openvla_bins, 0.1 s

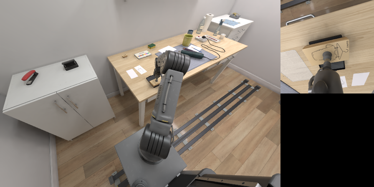R 150 -115 908, 0 62 79, -85 41 -32, 40. Base. Camera 1440, 0 -62 -79

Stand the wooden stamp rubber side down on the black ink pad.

128 124 124 128 128 128 255 128 128 128
